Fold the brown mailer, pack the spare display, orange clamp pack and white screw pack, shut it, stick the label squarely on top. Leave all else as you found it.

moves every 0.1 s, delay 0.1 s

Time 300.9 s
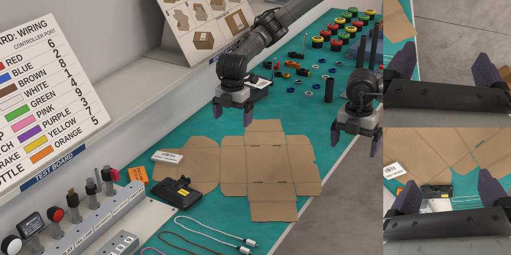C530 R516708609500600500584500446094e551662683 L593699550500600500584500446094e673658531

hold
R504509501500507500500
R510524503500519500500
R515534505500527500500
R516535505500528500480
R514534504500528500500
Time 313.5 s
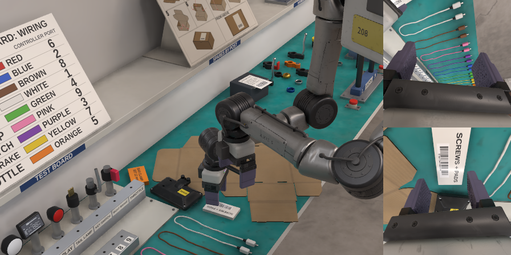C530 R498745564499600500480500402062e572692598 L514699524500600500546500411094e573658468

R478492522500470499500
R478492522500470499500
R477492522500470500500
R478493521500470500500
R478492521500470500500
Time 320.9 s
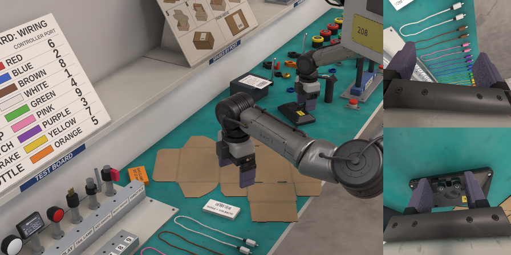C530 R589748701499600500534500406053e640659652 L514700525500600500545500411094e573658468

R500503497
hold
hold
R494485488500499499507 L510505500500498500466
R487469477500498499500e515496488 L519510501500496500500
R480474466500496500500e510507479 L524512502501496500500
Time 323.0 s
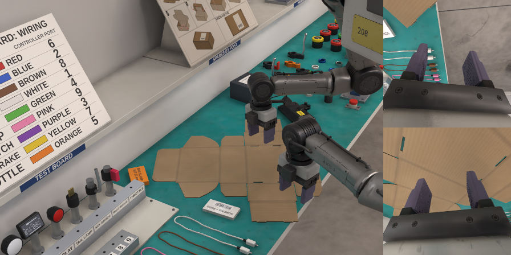C530 R537733619503600497563496422060e619683630 L554720529497600503567504426060e602677462

R469495451499494500500 L522511503501496501500
R469495451499494500500 L523512503501496500500
R468495450499494500500 L523512502500496500500
R470496452499494499500 L521511503500496500500
R476496462499495499500 L517509502501497500500
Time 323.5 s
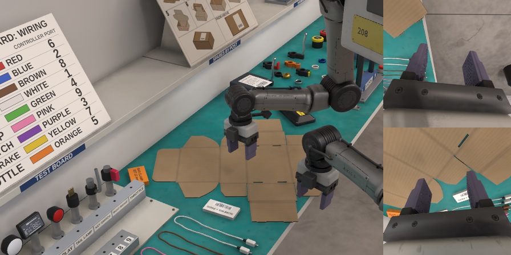C530 R518730590504600497572495431060e594692616 L567727531496600503573505432060e615682462

R483497473499497500500e479502481 L513507502501498500500
R491499486e490501488 L507504502
Re497500496
L500500500
hold
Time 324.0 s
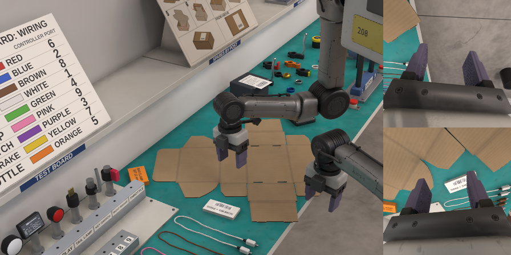C530 R514729582504600496574494433060e588693611 L570729531496600504574506433060e618682461

hold
Re493499517
Re486496534
Re481494541
R500500500e479491540
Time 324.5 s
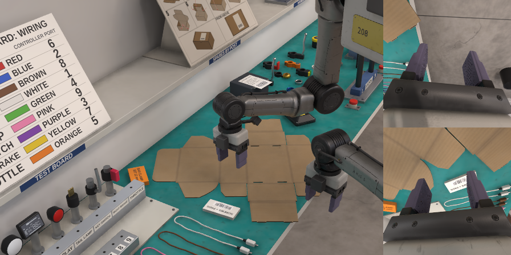C530 R514729582504600496574494433060e585692618 L571729531496600504574506433060e618682461

Re477489538
Re475487536
Re473485534
Re471483532
Re470481530
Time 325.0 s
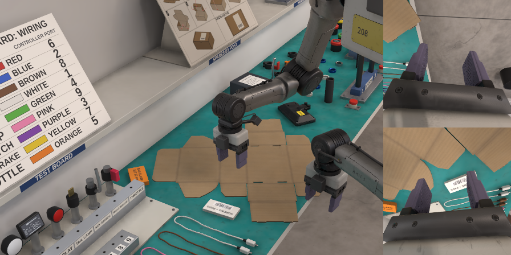C530 R514729582504600496574494433060e569684642 L571729531496600504574506433060e618682461

Re469479527
Re469478523
Re469477520
Re471478517
hold
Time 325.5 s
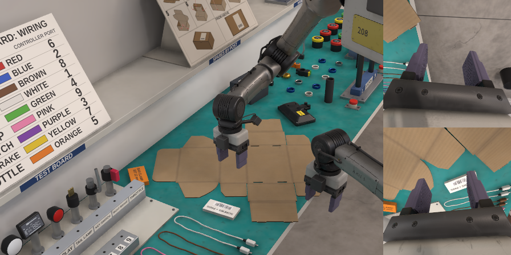C530 R514729582504600496574494433060e553672654 L571729531496600504574506433060e618682461

hold
hold
hold
hold
B500500499
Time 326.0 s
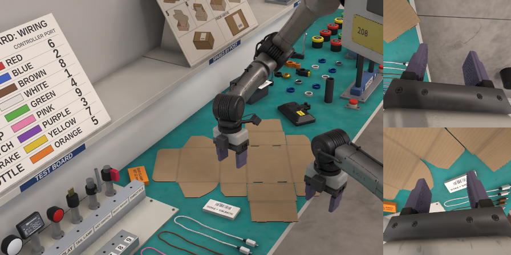C530 R514729582504600496574494433060e552672654 L571729531496600504574506433060e618682461

B499500493
B499500483
B500500472
B500500462
B500500453
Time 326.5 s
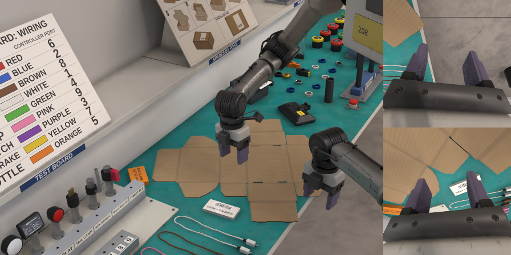C530 R516729589504600496570494429060e557672658 L569729534496600505570506429060e614682462

B500500444
B500500437
B500500431
B500500426
B500500424
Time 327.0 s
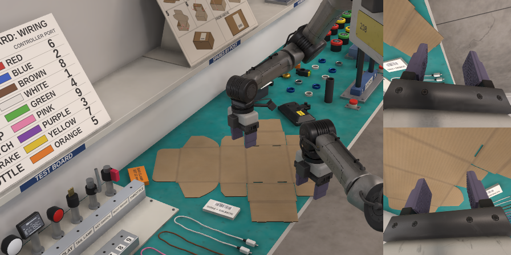C530 R526729613503600495551494414060e580672669 L565729547497600505551506414060e593682466

B500500422
B500500422
B500500423
B500500425
B500500429
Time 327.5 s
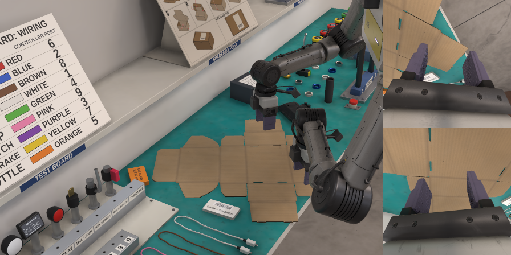C530 R546729638501600494524494403060e615672676 L565729564499600506524506403060e567682478

B500500436
B500500443
R500500500 B500500450
B500500459
B500500469
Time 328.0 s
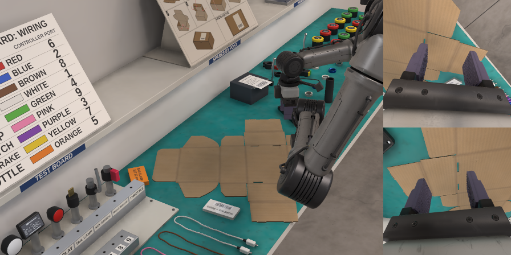C530 R566729653500600494502494400060e643672674 L568729576500600506502506400060e550682493

B500500480
B500500490
hold
hold
R500520499 L500520499
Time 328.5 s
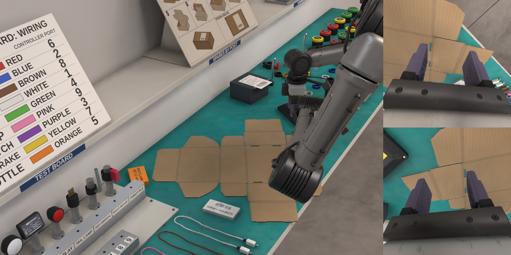C530 R571729656499600494496494400060e651672673 L569729579501600506497506400060e546682498

R501541499 L500540499
R502549498 L501548498
R501544499 L501544499e509504503
R500527500 L500527500e504502503
hold
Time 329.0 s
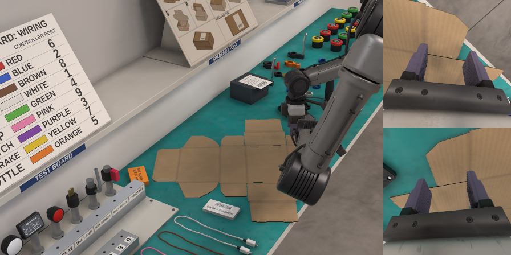C530 R572749655500600494497494400060e649676667 L569749579501600505497505400060e550684498

hold
hold
R500508500 L500509500
R500516500 L500516500
R500514499 L501513500
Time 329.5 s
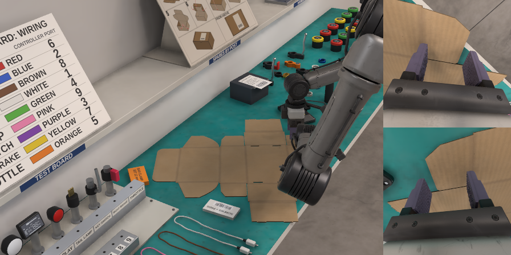C530 R572753655500600494496494400060e648678665 L569753579501600506497506400060e552685499

R499508499 L500507500
R499505501 L499505500
R500504501 L500504500
L500503500
hold
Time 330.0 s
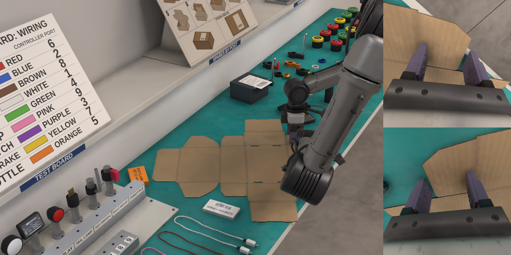C530 R571755655500600494497494400060e647678664 L569755579500600505497505400060e553685499

L500503500
L500503500501500500500
hold
R500503500
R500503498 L500503502
R500503496 L500503504
R500503494 L500503506
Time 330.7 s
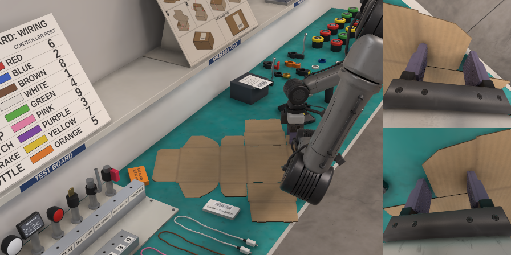C530 R571756655500600495497495400061e647679664 L569756579500600504497504400061e553686500

R500503492 L500502508
R500502490 L500502509
R500502490 L500502508
R500502492 L500502506
R500502492498500500500 L500502506502500500500
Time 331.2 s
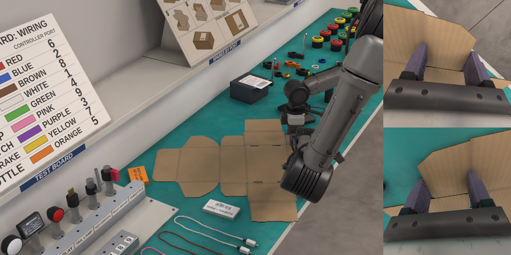C530 R571756653500600496496496400063e647679663 L569756581500600504497504400062e553686502

R500498492501500500500 L500498506499500500500
R500495492504500500500 L500495506496500500500
R500493492506499500507 L500493507494500500500
R500494491506499500500 L500492507494500500500e496498516
R500495491506500500500 L500492508494500500507
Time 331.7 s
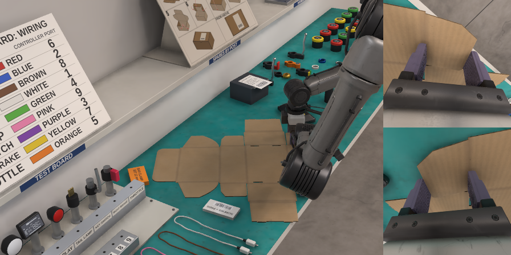C530 R571753653500600506497506400063e647679663 L569754581500600495497495400063e553686505

R500495491506500500500 L500492508494500500500
R500495490506500500500 L500493509494500500500
R500495490505500500500 L500493509495500500500
R500494488504499500500 L500490511496500500500
R500492487 L500488513
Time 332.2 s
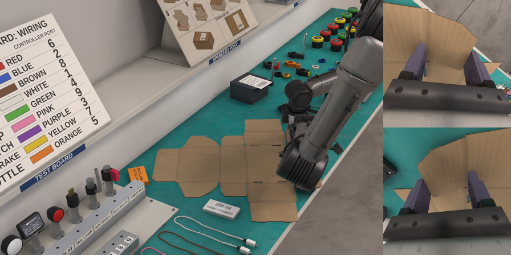C530 R571750652501598520496520402064e647680661 L569750582499598480497480402063e552685513

R500489485494500500500 L500487514506500500500
R500488483488500500500 L501486516512500500500
R500489483487499500500 L501488516514500500500
R500491483487499500500 L501490516514500500500
R500493482487500501500 L500493516512500500500
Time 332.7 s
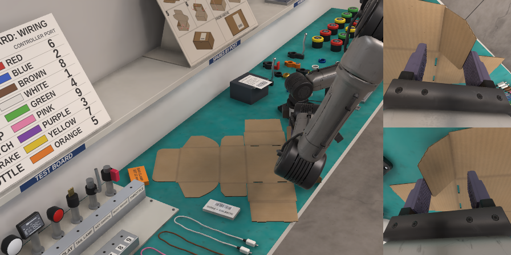C530 R571742646501600510497510401063e648680661 L569742588500600491497491400062e551685514

R500495481488500501500 L500495516511500499500
R500497481490499500500 L500498516510500500500
R500500481491499500490 L500500515509500500490e499500502
R500503481491499500500 L500503515509500500500e499500502
R500505480490499500500 L500506515510500500500
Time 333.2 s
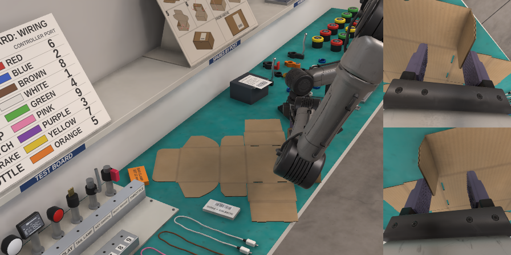C530 R571738637500600492496492400061e649681660 L569738598500600509497509400060e551685515

R500509481489500501500 L500509512510500500500
R500512483489500500468 L500513510509500500500
R500517489490500500500 L500518507509500500500
R500519492490500501500 L500524502509500500500
R501519494490500501500 L501520501510500500469
